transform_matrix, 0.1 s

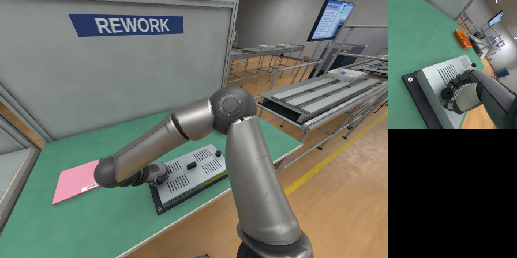R 402 -46 866, 0 -1 -100, 26 -96 1, 22, tips 8 22 104, 19 57 105, 5 55 104, -8 36 47. Base. Camera 126 -41 1307, 68 -36 -63, -47 -88 0
matrix: 0.964 0.264 0.001 0.402 0.264 -0.964 -0.009 -0.046 -0.002 0.009 -1.000 0.866; gripper: 0.022; thumb: 0.008 0.022 0.104; index: 0.019 0.057 0.105; middle: 0.005 0.055 0.104; ring: -0.008 0.036 0.047
base: 0.000 0.000 0.000

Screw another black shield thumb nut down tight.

matrix: 0.958 0.285 0.014 0.405 0.285 -0.958 0.009 -0.052 0.016 -0.004 -1.000 0.889; gripper: 0.032; thumb: 0.011 0.016 0.104; index: 0.019 0.062 0.105; middle: 0.005 0.061 0.104; ring: -0.008 0.035 0.049
